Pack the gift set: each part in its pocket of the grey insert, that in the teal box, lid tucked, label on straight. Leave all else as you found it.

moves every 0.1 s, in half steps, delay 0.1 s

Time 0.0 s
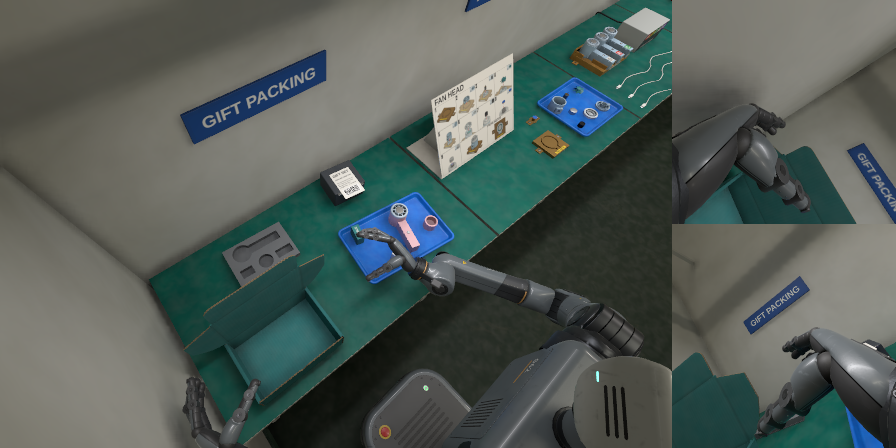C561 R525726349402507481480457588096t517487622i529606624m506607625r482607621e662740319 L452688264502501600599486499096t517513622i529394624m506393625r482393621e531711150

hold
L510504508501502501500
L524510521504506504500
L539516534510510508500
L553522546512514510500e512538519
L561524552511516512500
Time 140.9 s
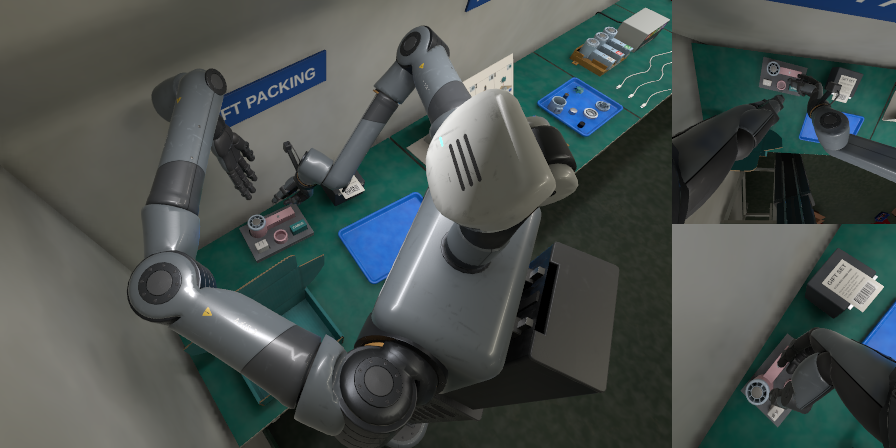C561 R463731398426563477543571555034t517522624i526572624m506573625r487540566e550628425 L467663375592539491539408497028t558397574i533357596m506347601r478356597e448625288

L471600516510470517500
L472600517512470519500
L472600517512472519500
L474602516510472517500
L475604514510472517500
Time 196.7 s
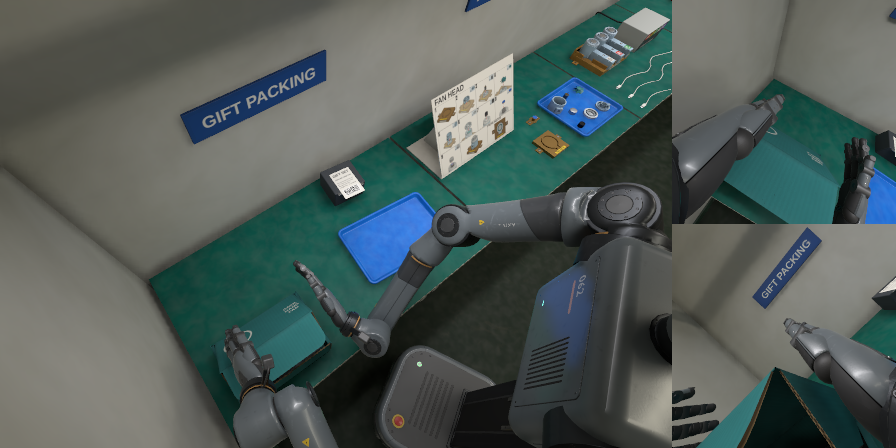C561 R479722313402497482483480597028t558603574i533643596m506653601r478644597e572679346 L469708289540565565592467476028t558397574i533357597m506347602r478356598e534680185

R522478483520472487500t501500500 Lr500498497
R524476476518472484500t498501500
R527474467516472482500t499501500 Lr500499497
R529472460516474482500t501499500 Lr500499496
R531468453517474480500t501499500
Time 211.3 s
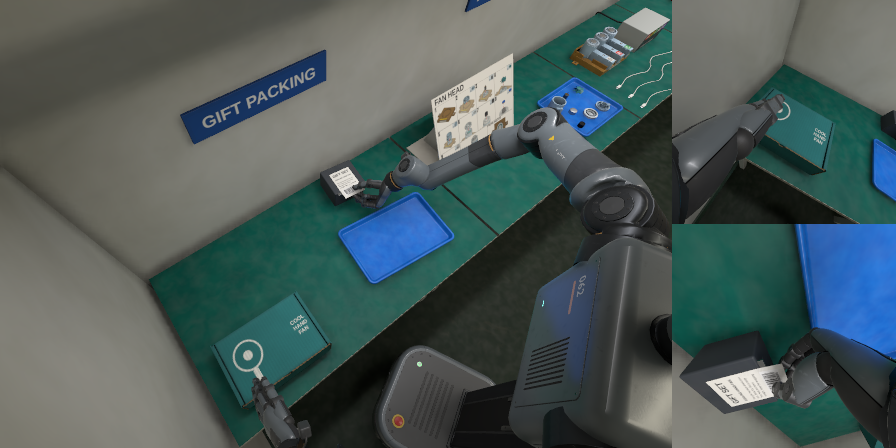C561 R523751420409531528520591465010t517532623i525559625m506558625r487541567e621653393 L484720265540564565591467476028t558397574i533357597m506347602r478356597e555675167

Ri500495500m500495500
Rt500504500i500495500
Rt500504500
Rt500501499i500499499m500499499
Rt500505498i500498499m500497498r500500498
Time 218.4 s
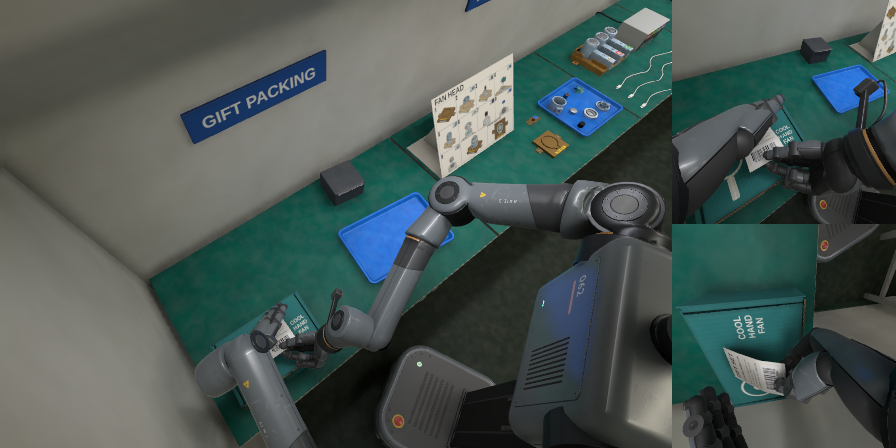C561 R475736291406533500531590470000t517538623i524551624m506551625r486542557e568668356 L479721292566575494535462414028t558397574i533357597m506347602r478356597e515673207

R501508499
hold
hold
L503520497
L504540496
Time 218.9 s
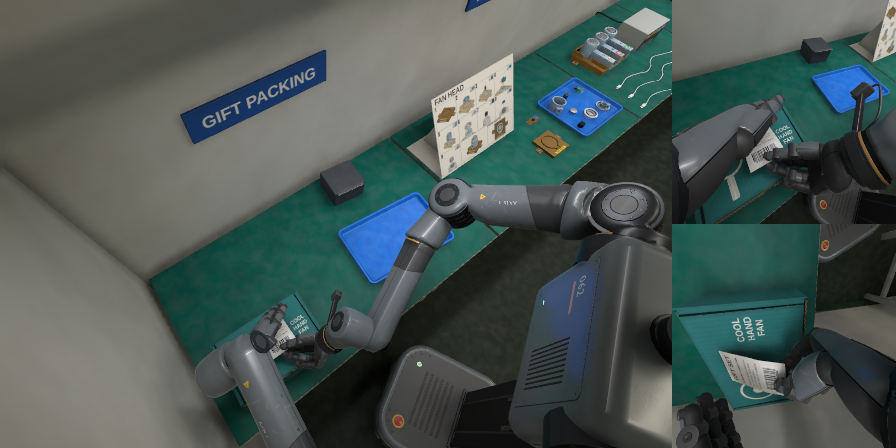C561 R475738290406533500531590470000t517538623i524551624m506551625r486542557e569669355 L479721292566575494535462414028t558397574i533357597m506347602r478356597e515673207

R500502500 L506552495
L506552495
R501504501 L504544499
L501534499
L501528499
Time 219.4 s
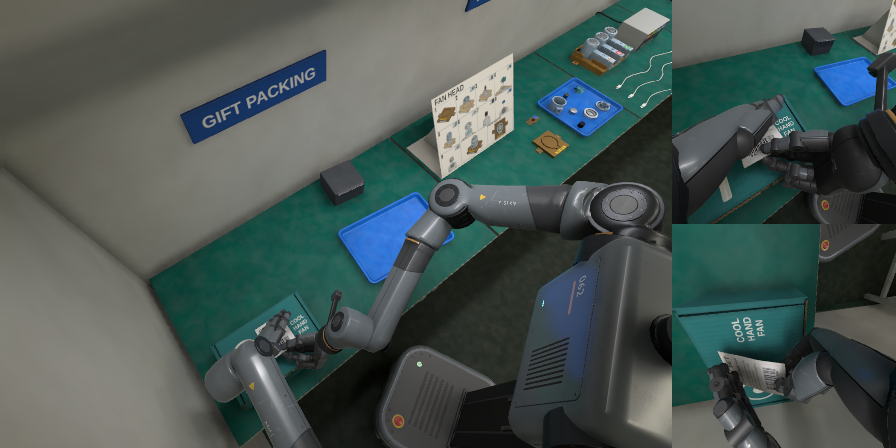C561 R475738290406533500531590470000t517538623i524551624m506551625r486542557e569669355 L480733291566575494535462414028t558397574i533357597m506347602r478356597e517676209

R500500500 L501524499
L501516499
hold
Lr500501501
hold
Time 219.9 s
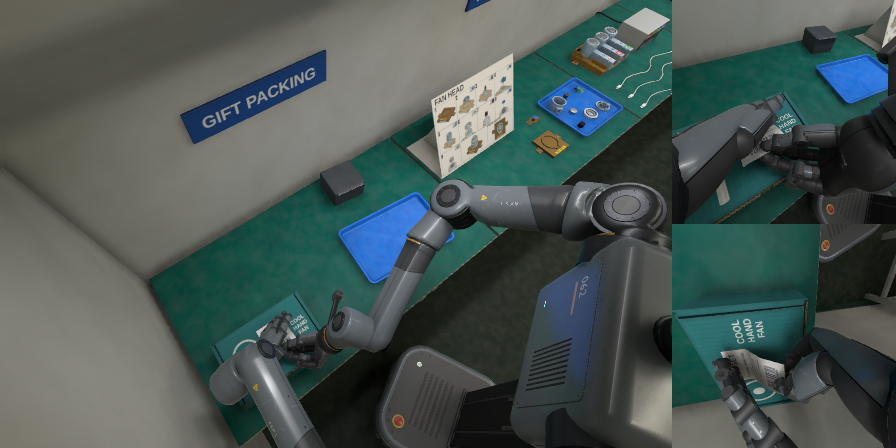C561 R475738291406533501531590470000t517538623i524552624m506550625r486542557e569669355 L480737291564576495536465413028t558397574i533357597m506347602r478355596e518678209

Lr500501501
hold
Rt499505498i499494498m500498499
Rt500502499i500498499m500499499
Rt500499500i500501500m500501500
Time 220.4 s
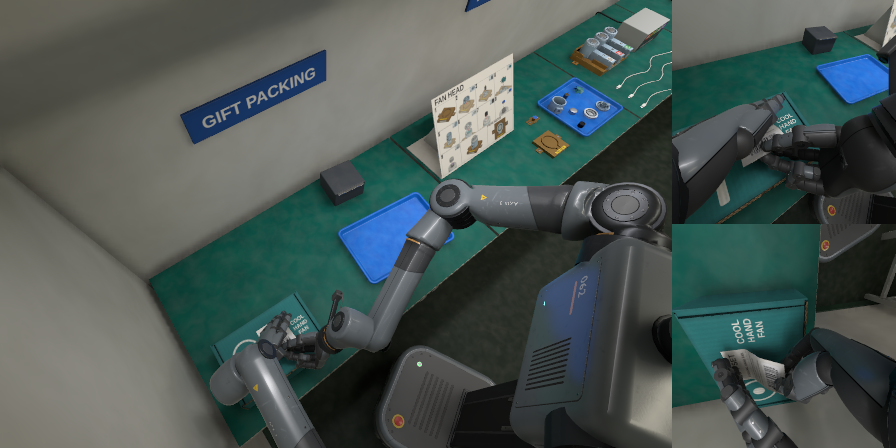C561 R475738291406533500531590470000t517538623i524552624m506550625r486542557e569669355 L480737291564577496536465413028t558397574i533357597m506347602r478355596e518678209

Rt500499500i500502500m500502500 Lr500501502
Rt500498500i500502500m500502500
Rt500497500i500502500m500503500 Lr500502502
Rt500494500i501506499m500507500r500499502 Lr500504504
Rt500493500i501510499m500511500r500499505
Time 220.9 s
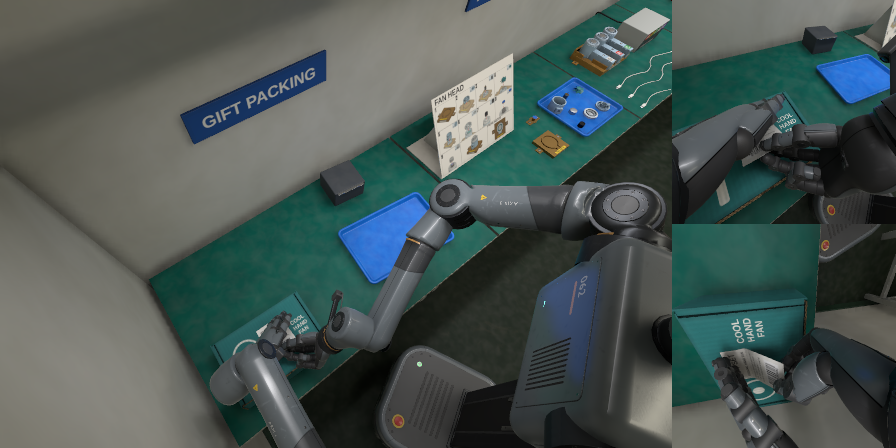C561 R475738290406533500531590470002t517536623i524555625m506553625r486542557e569669355 L480738291564577496536465413028t558397574i533357597m506347602r478355597e518678209

Rt500495500i501511499r500498506 Lr500502502
Rt500498500i501508500m500506500r500499506
Ri500505500r500499505
hold
Ri500500501r500500502 Lr500503503
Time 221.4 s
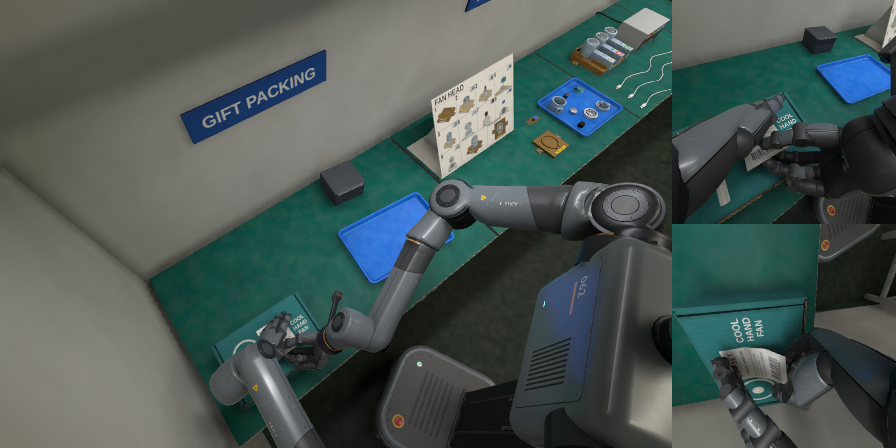C561 R475738290405533500531590470020t517530623i525568624m506564624r487540564e569669355 L480738291564577496536465413028t558397574i533357597m506347602r478355596e518678209

Ri500498501
Rr500500501
Ri500497500
Ri500497500 Lr501504504
R496502501i500497500
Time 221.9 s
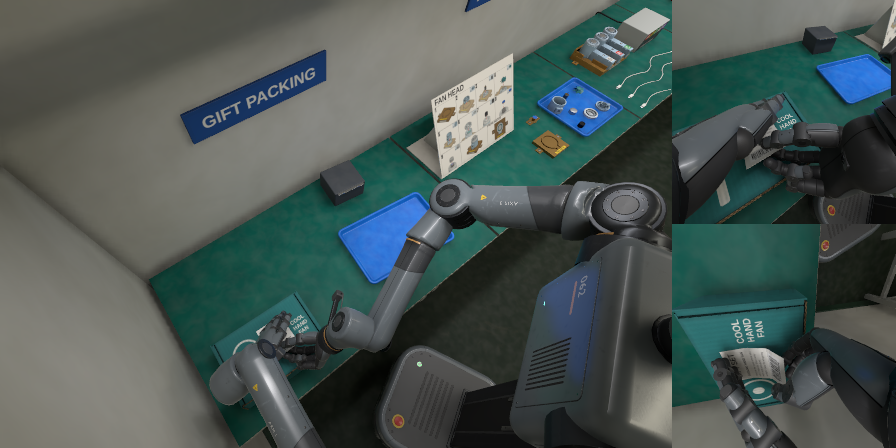C561 R476738291406533500531590470019t517530623i525567625m506564624r487540567e569669355 L480738291564577496536465413028t558397574i533357597m506347602r478355596e518678209

hold
Lr500503504
Ri500499500
hold
Lr501504505
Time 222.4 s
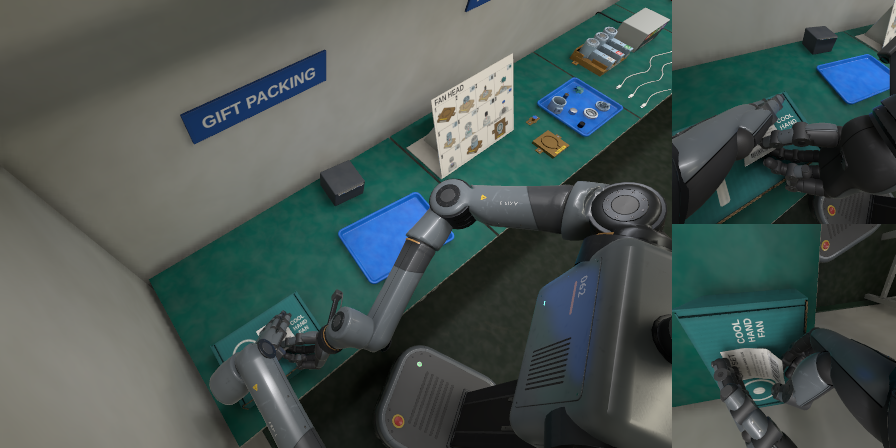C561 R475738291406533500531590470018t517530623i525563625m506564624r487540567e569669355 L480737291564577496536465413028t558397574i533357597m506347602r478355596e518678209

hold
R505500487i500501499
R517500471
R530498462i500501500
R537494461
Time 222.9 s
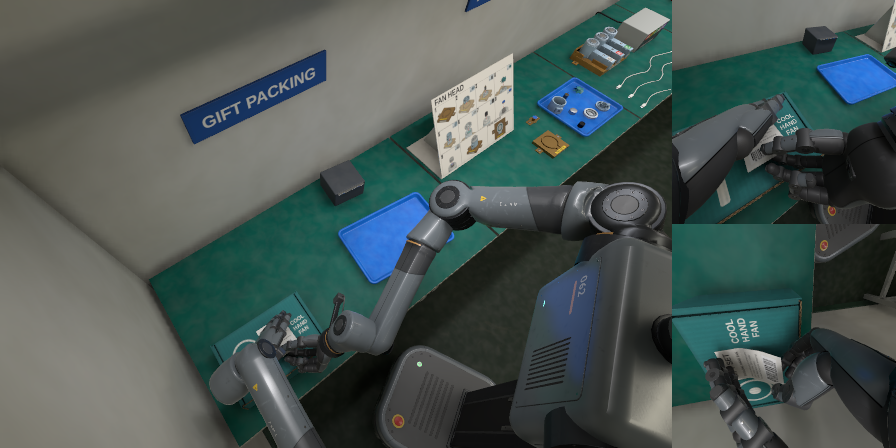C561 R477738288406533500531590470018t517530623i525563624m506564624r487540567e569670354 L479737291564577496536465413028t558397574i533357597m506347602r478356597e518678209

R548480470
R560466483
R568456495 L504496496
R571454498 L507480493
R574456498 L515480481
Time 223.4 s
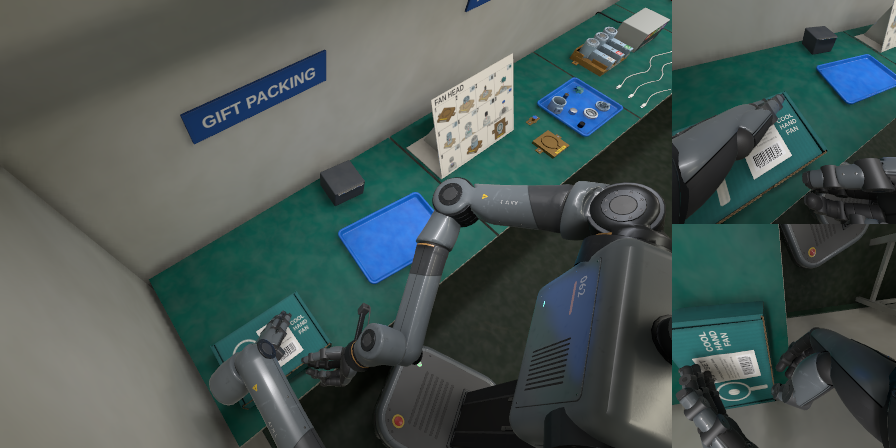C561 R492731281406533500531590470018t517530623i525564625m506564624r487540567e572671358 L480737291564576495536465414028t558397574i533357597m506347602r478356598e518678209

R575460499 L526490466r500499498
R564468502 L524510467r500497497
R547478501 L512524484r500497496
R525490501 L503522497r500498498
R507498502
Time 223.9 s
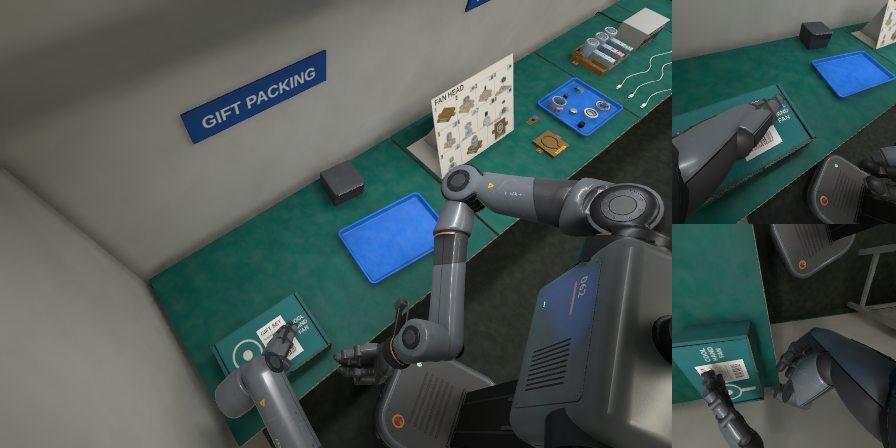C561 R510721281406533500531590470018t517530623i525564624m506564624r487540567e577670366 L484737284566575494535463414028t558397574i533357597m506347602r478356598e521678202

L501498499
L502480496
L511480482
L524492467
L523510471e511496471
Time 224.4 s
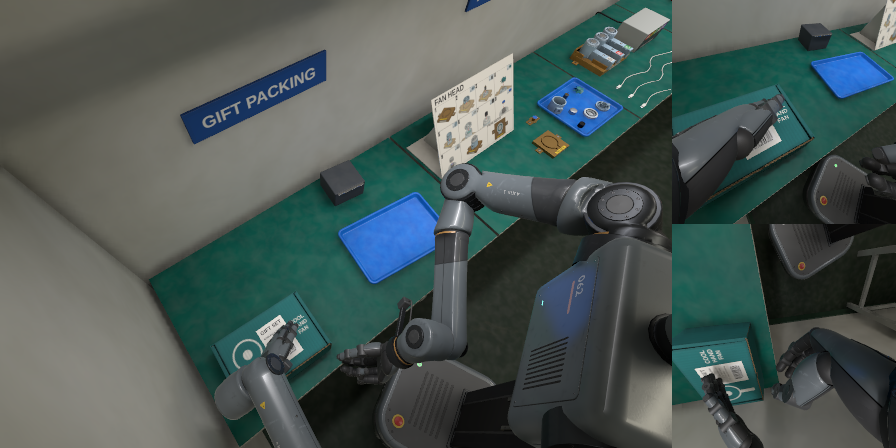C561 R511721281406533500531590470018t517530623i525564624m506564624r487540567e578670366 L485735283566575494535463414028t558397574i533357597m506347602r478356597e522677199

L511524485
L502522496
hold
L501496499
L504480496
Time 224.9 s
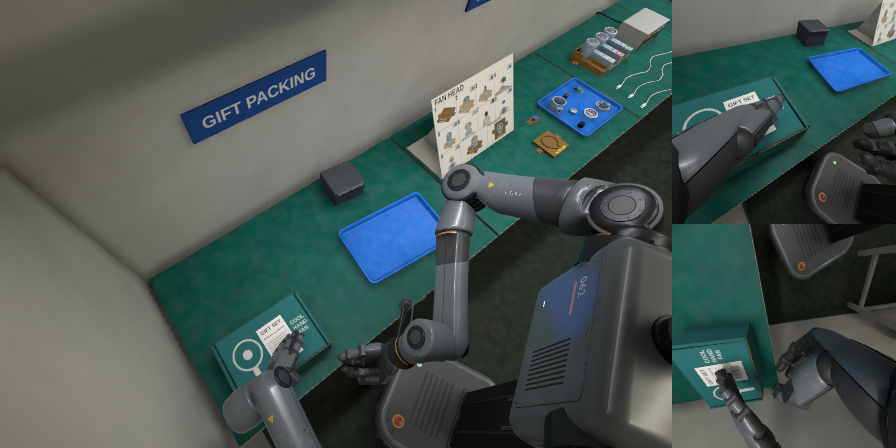C561 R511721281406533500531590470018t517530623i525564624m506564624r487540567e578670366 L488737279565576495535464414028t558397574i533357597m506347602r478356597e524677195

L512478484
L523492469
L523512471
L512524486
L502522496
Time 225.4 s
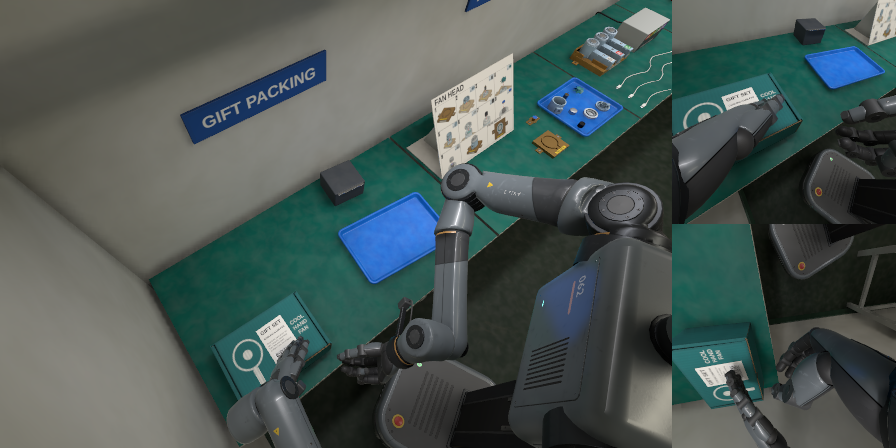C561 R511721281406533500531590470018t517530623i525564624m506564624r487540567e578670366 L492736274566575494535462414028t558397574i533357597m506347602r478356597e527676189

hold
hold
hold
Rt500497500i500503500m500502500 L500484500
Rt500492500i501508500m500508500 L503460497
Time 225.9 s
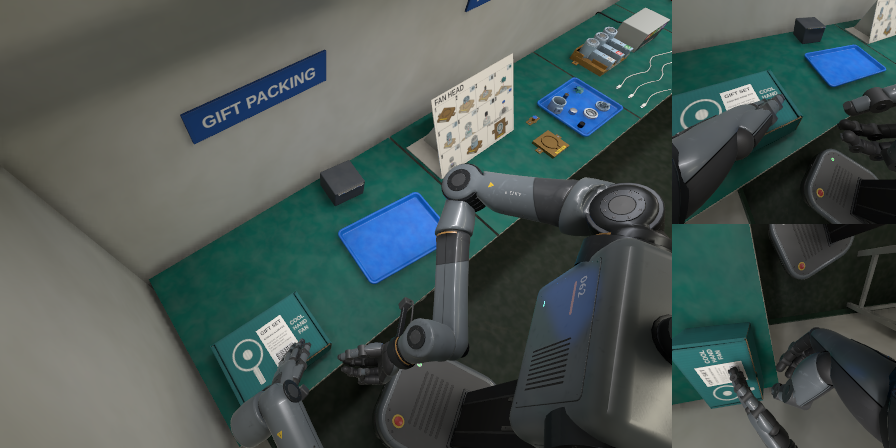C561 R511721281406533500531590470018t517530623i525564624m506564624r487540567e578670366 L493738273565576495536464414028t558397574i533357597m506347602r478356597e527677189

Rt500487500i501513500m500513500 L515438489
Rt500483500i502516500m500517500 L531430475
Rt500485500i501515500m500515500 L541430465
L544438462
L538454471
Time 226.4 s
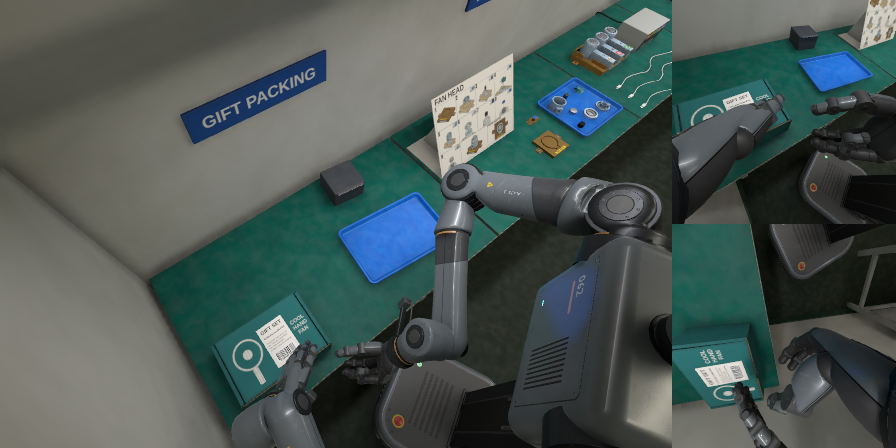C561 R511721281406533500531590470053t517512623i527581625m506582625r487540567e578670366 L498722268565575494535463414028t558397574i533357597m506347602r478356597e530670179

L526468479
L513482491
hold
L500500500
hold
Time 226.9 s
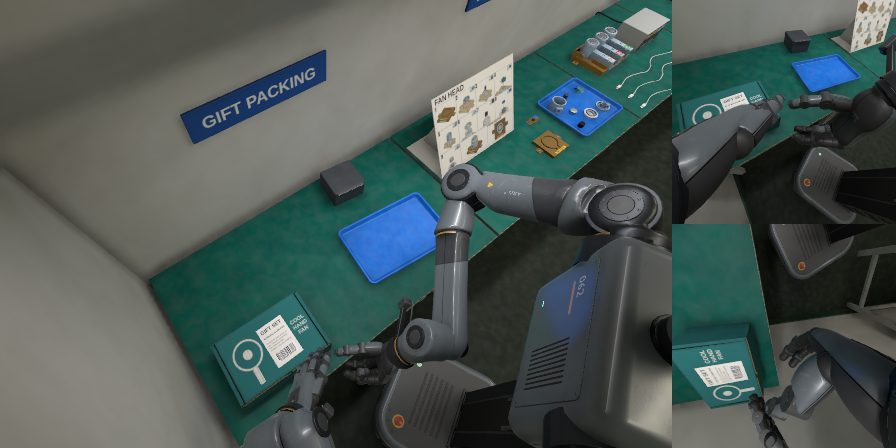C561 R511721281406533500531590470062t517508623i527586625m506586624r487540567e578670366 L504714263566575494535462414028t558397574i533357597m506347602r478356597e533665172

hold
hold
R503500500 L501500499
hold
hold
hold
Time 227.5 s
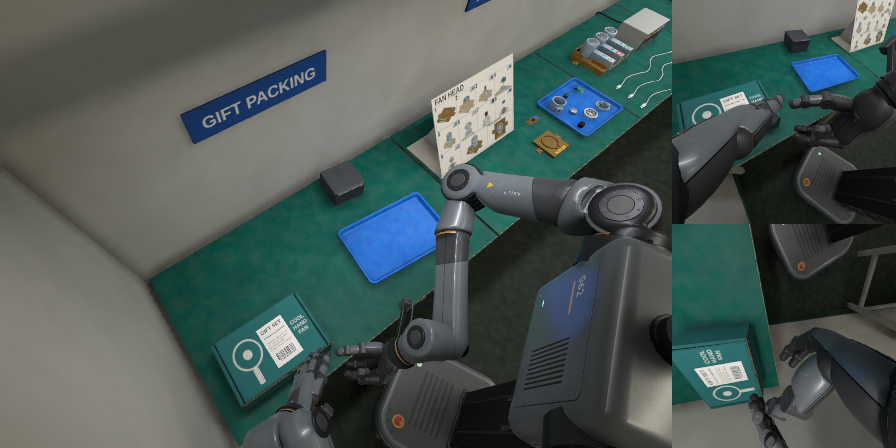C561 R511721281406533500531590470062t517508623i527586625m506586624r487540567e578670366 L504714263566575494535462414028t558397574i533357597m506347602r478356597e533665172

hold
hold
hold
hold
hold
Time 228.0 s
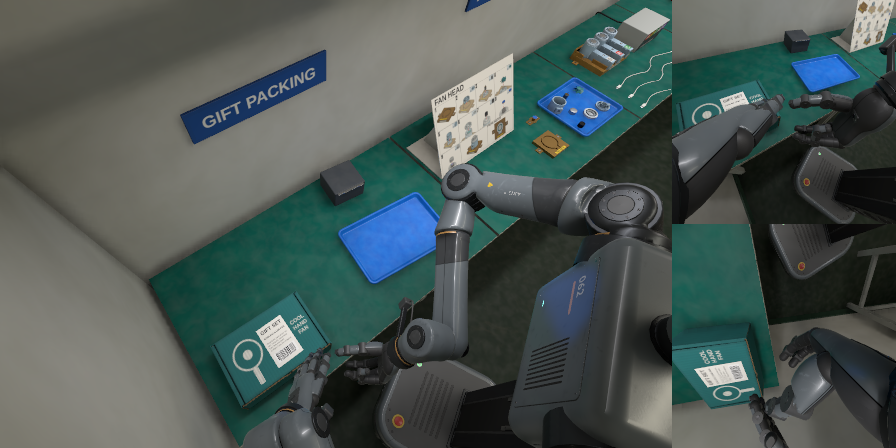C561 R511721281406533500531590470062t517508623i527586625m506586624r487540567e578670366 L504714263566575494535462414028t558397574i533357597m506347602r478356597e533665172

hold
hold
hold
hold
hold
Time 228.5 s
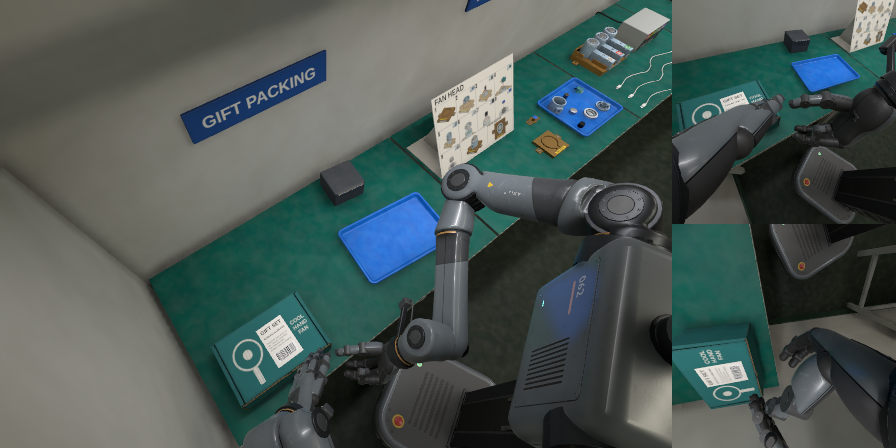C561 R511721281406533500531590470062t517508623i527586625m506586624r487540567e578670366 L504714263566575494535462414028t558397574i533357597m506347602r478356597e533665172

done
